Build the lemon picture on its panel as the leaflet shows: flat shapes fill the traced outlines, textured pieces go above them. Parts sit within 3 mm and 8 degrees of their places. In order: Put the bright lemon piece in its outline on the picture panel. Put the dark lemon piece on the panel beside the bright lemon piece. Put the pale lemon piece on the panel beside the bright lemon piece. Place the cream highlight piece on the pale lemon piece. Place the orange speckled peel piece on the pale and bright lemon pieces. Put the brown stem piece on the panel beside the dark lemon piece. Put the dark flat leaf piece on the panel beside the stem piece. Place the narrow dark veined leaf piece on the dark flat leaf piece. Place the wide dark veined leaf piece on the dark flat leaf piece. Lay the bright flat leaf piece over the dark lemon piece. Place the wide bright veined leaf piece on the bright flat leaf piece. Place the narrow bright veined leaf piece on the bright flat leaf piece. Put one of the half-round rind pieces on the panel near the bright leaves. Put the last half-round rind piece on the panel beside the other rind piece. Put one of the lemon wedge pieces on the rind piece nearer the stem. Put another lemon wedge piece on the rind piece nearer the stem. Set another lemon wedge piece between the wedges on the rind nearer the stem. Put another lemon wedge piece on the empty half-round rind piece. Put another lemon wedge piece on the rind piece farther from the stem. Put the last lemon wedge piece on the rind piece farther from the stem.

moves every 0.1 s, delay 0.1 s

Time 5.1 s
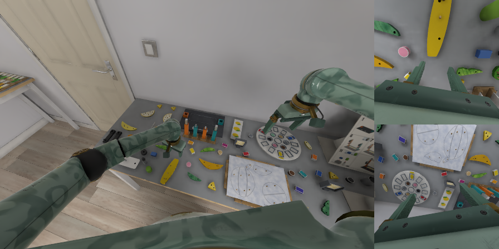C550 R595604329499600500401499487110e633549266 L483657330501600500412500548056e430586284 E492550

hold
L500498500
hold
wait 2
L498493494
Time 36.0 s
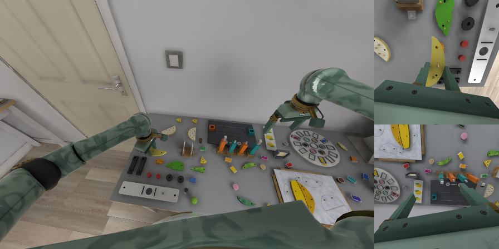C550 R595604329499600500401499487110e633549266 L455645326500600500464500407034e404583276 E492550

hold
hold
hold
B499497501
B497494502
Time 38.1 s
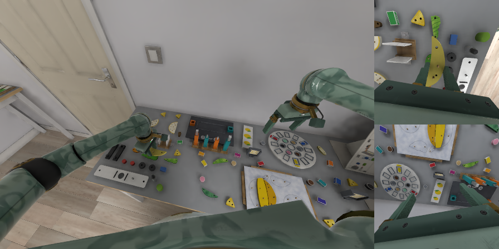C550 R595604329499600500401499487110e633549267 L455644326500600500464500407034e404583276 E492550

B482455512
B481454512
B481454513
B481455513
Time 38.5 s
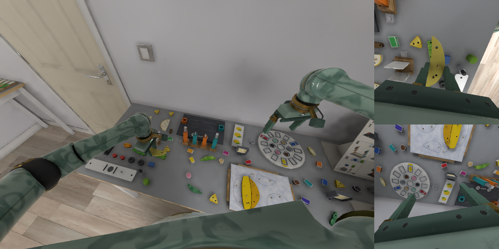C550 R595604329499600500401499487110e633549267 L455644326500600500464500407034e404583276 E492550

B481455513
B482456512
B482456512
B482457512
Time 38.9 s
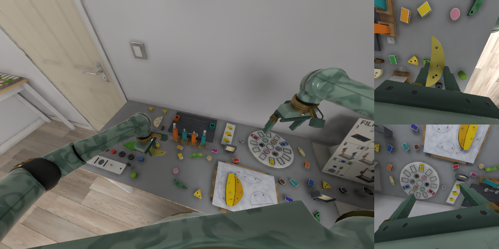C550 R595604329499600500401499487110e633549266 L455644326500600500464500407034e404583276 E492550

B483458512
B484460511
B484462510
B485464510
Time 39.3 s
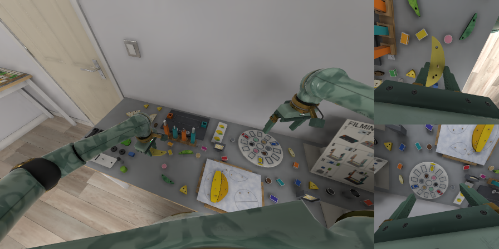C550 R595604329499600500401499487110e633549266 L455645326500600500464500407034e404583275 E492550

B486466510
B487468509
B488470508
B489473507
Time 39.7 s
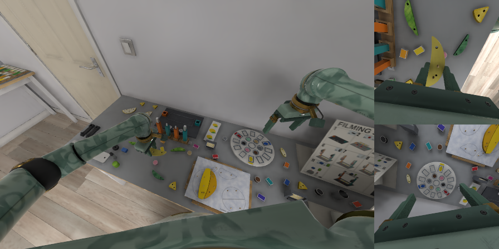C550 R595604329499600500401499487110e631549267 L455644326500600500464500407034e402583276 E492550

B490476507
B491479506
B492482505
B493485504
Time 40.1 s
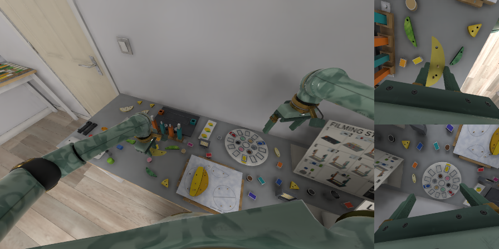C550 R595604329499600500401499487110e632549267 L455644326500600500464500407034e403583276 E492550

B495488503
B497492502
B498495502
hold
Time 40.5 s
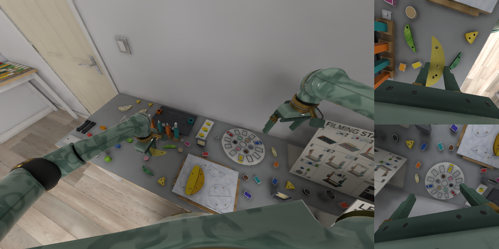C550 R595604329499600500401499487110e633549266 L455644326500600500464500407034e403583276 E492550

hold
L501500499500501500500
L506500496500507500500
L512500491500515500500
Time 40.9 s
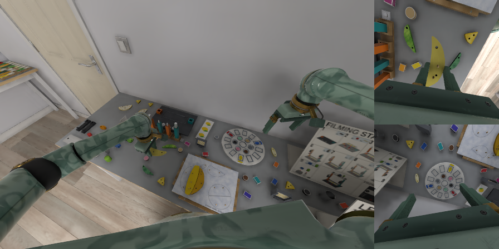C550 R595604329499600500401499487110e633549266 L456645325500600500460500408034e404584276 E492550

L522499485500526500500
L531499480500535500500
L536500478500539500500
L536500478500539500500
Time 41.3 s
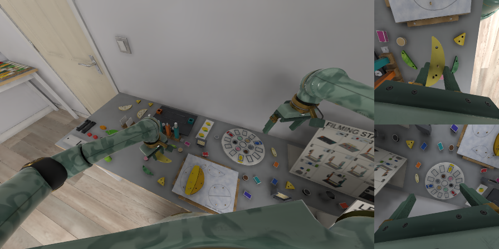C550 R595604329499600500401499487110e633549266 L468645318500600500423500436034e409585277 E492550

L536501478500539500500
L536502478500539500500
L536505478500539500500
L535509479500539500500
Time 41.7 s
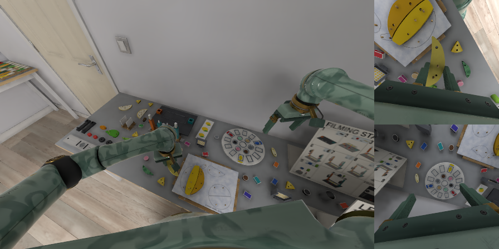C550 R595604329499600500401500487110e633549266 L484646309500600500401500489034e418588279 E492550

L532515480500535499500
L529519482500530499500
L521518487500522500500
L514515492500514500500
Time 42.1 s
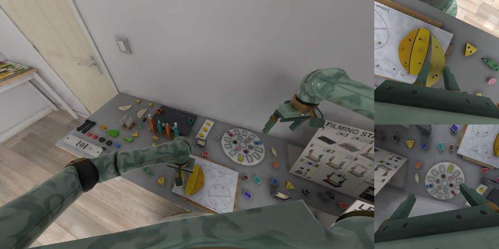C550 R595604329499600500401499487110e633549267 L495654302499600500405500533034e428592279 E492550

L507511496500507499500
L502508498
L500504499
L499502500
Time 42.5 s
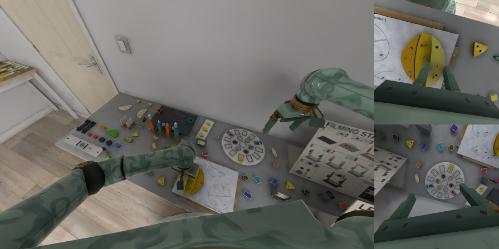C550 R595604329499600500401499487110e633549266 L497657300500600500408500539034e430594277 E492550

hold
hold
hold
L499502500
L498504500
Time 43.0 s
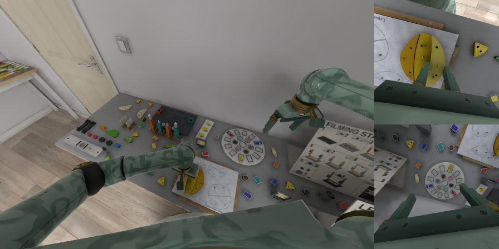C550 R595604329499600500401499487110e633549266 L497658301500600500408500538034e430594277 E492550

L499505500500499500500
L499505499
L500504499
L500503500
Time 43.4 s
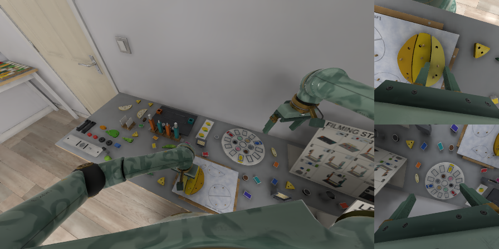C550 R595604329499600500401499487110e633549266 L497660301500600500407500538034e430595276 E492550

L501502501
L501502501
hold
L500501500
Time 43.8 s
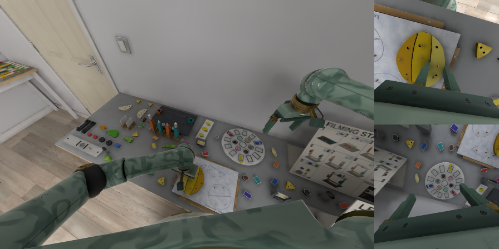C550 R595604329499600500401499487110e633549266 L497661301500600500407500538034e430595276 E492550

hold
hold
hold
R506508502500501500460 L500499500500500500510
R514519504500503499460 L500499500500500500509
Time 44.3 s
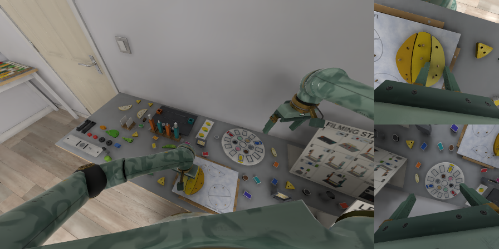C550 R595604329499600500401499487110e633549266 L497661301500600500407500538034e431595276 E492550

R523532508500505499460
R529541510500507500467 L500499499
R532546511500508500500 L500494499
R533548511500507500500 L498488500
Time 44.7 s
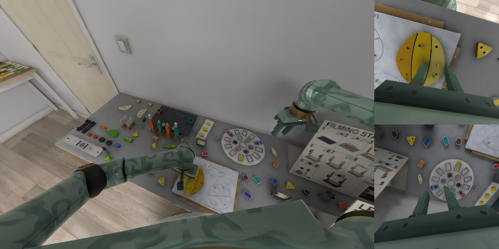C550 R604617332500600500400500494037e633552266 L497661301500600500407500538043e431595276 E492550

R532548511501507500500 L493482500
R531548511501507499500 L487477498e485494503
R527545510501506499500 L472470497500500501500
R521540508501505499500 L458465495
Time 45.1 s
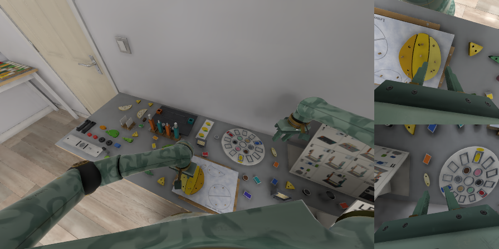C550 R619640337499600499400499505037e628564270 L493652300501600500407500538043e423592278 E492550

R514528505501504499500 L447469494
R509518503 L441477493
R504511502 L438482493
R501508501 L437484493e447481472
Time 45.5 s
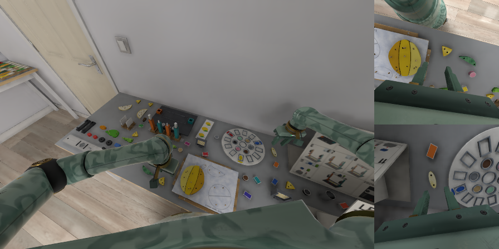C550 R625651339500600499401500510037e624570272 L471640298500600501407500538043e400583273 E492550

R500505500 L437486493
R500503499 L437487493
R500501499 L438487493499500500500
L437487492
